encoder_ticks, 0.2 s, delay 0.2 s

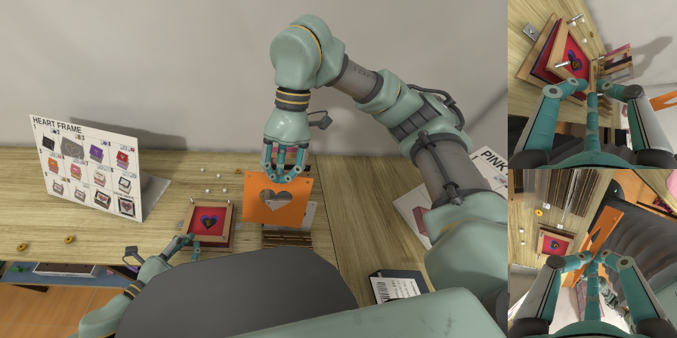R joints 81 32 -61 115 -122 141 52, 361 -115 319, -30 13 -95, -91 27 32, 0, tips 0 -9 145, 6 3 145, -4 3 146. L joints -15 50 -40 133 -18 -25 -113, 344 124 95, 74 -59 -31, 33 -7 94, 15, tips 0 15 147, 14 -9 147, -13 -8 147. Torso joints 388. Base. Camera 100 -12 668, 64 -11 -76, -17 -98 0
2965,2415,1357,3360,658,3647,2636,0,0,-9,145,6,3,145,-4,3,146,1882,2617,1596,3558,1841,1765,760,15,0,15,147,14,-9,147,-13,-8,147,388,0,0,2048

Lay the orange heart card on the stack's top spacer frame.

2966,2414,1359,3361,659,3648,2639,25,0,13,131,-20,-12,122,22,-13,121,1944,2582,1549,3516,1862,1751,747,15,0,15,147,14,-8,147,-14,-8,146,388,0,0,2048
